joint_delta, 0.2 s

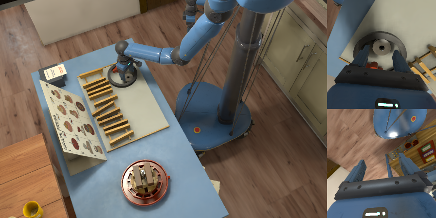R joints 0 -43 132 0 -89 0, 176 -215 889, 0 0 -100, 0 100 0, 94. L joints -15 17 70 0 -86 -14, 519 99 829, 0 0 -100, 49 87 0, 67. Torso joints 782. Base. Camera 206 1213 2355, 5 -51 -86, -100 -7 -2

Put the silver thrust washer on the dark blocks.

L500507458500535500460 B500500500
